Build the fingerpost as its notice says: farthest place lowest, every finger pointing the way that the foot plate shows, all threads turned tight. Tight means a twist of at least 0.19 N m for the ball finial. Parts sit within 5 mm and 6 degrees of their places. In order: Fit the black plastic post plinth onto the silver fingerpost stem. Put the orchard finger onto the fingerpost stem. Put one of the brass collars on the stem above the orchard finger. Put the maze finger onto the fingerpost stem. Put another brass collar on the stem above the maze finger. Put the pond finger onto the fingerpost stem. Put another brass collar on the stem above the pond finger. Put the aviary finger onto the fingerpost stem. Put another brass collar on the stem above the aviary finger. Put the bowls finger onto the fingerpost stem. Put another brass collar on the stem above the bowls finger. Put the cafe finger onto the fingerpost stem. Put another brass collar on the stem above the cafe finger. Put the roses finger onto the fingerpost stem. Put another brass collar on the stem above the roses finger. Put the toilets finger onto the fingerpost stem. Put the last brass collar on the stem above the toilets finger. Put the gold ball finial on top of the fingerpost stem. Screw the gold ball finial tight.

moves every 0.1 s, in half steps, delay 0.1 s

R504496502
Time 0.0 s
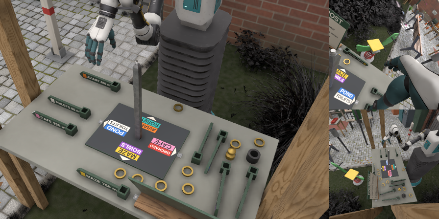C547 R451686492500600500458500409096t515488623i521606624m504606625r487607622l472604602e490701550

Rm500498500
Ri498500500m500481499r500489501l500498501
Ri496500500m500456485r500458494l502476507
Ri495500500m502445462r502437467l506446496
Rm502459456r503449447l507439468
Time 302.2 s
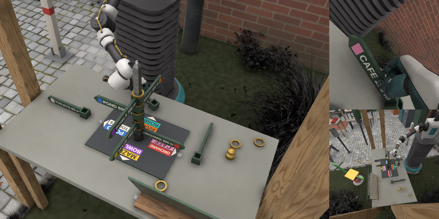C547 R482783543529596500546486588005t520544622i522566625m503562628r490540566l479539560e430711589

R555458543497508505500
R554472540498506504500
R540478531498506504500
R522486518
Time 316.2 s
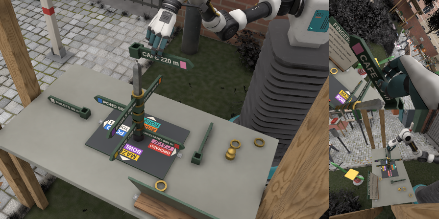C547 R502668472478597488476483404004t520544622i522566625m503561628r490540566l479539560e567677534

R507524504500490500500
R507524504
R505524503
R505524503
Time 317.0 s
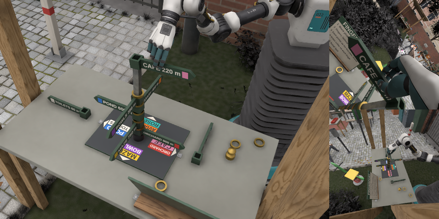C547 R503680472478597487482482403004t520544622i522566625m503562628r490540566l479539560e564686544

R503524504498500499500
R504526504
R502526505499500497500
R502526505499500497500
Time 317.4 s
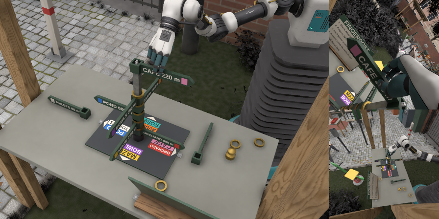C547 R503686472479597486482482403004t520544622i522566625m503562628r490540566l479539560e562689549

R500526504499500497500
R500524504
R502514505
hold
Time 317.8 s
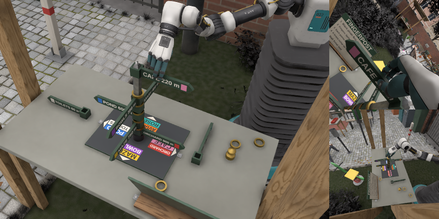C547 R503692472480597486483482403004t520545622i522566625m503562628r490540566l479539560e561691553

hold
hold
R500502504
R499510506
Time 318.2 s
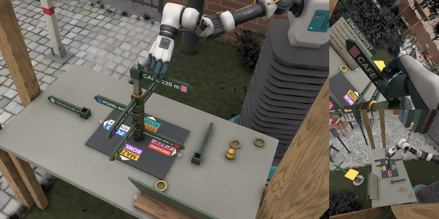C547 R503693472480597485483482403004t520545622i522566625m503562628r490540566l479539560e561691554

R499522506
R499528506
R499536506
R499538506
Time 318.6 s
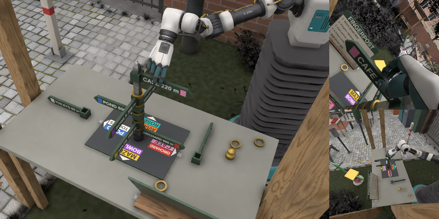C547 R503700472480597485483482403004t520545622i522566625m503562628r490540566l479539560e560693558

R499538506
R499540506
R500540504
R502538505502502505500
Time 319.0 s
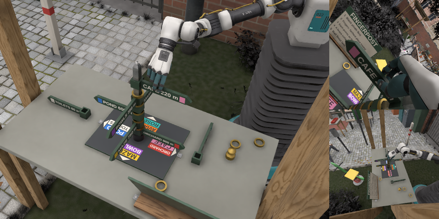C547 R503709472480597485483482403004t520545622i522566625m503562628r490540566l479539560e560695563

R502536505503502508500
R502530505503500508500
R500516504
R500504504
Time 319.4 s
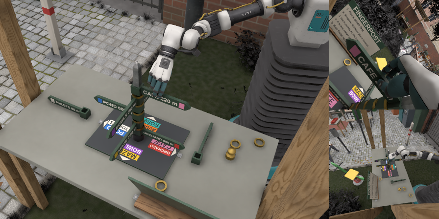C547 R503715472476596487484483403004t520545622i522566625m503562628r490540566l479539560e560696565

hold
hold
hold
Rt500512494i499491497m500495498
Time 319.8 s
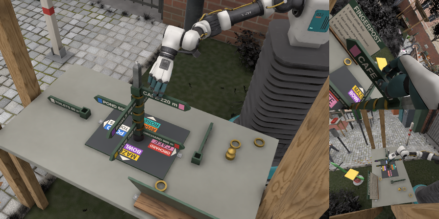C547 R503716472476596487484483403004t520545621i522567625m503562628r490540566l479539560e560697565

Rt500499500i500499500m500499500
R500494504t500498500i500502500m500502500
R502488505t500496500i500504500m500504499
R506470505t498485501i500510499m500512498
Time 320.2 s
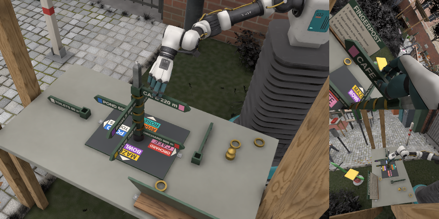C547 R502715472476596487483483403010t521542622i522570626m503564628r490540566l479539560e560697565

R513452504t496478502i501516499m502515497
R530432497501500494500t496481502i501510500m503510498
R551422487501498489500t497488501i501501500m503503499
R577434476502496483500t498495501i501493500m502499500
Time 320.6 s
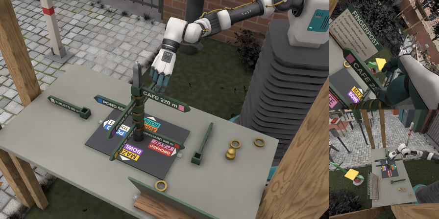C547 R508703471479597487483483403044t517521624i523582625m505577625r490540566l479539560e560695562

R595456467504494478500m501498500
R607480464506488474500
R610498468508484475500
R611516475509480478500t499500500
